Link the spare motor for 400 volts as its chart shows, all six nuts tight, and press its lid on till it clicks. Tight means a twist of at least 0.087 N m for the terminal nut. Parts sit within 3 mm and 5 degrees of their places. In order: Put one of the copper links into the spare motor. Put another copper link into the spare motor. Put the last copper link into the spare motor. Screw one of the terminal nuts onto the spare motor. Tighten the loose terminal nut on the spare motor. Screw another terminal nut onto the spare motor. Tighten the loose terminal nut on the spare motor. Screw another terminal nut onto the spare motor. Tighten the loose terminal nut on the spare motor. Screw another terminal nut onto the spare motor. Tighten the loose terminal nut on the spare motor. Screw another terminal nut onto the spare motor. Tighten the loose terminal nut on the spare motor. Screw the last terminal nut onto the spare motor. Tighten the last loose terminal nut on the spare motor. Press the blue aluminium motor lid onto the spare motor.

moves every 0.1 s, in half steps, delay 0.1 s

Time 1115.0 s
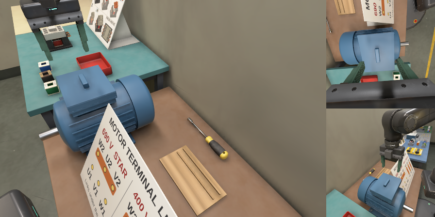C545 R438563363500600501415500447079e416466281

hold
hold
hold
hold
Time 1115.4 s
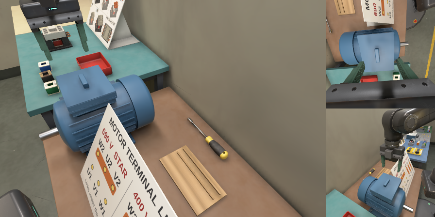C545 R438563363500600500416500447079e416466281

hold
hold
hold
hold
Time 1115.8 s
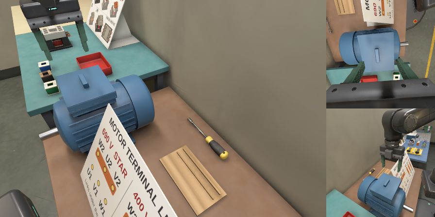C545 R438563363500600500416500447079e416466281

done
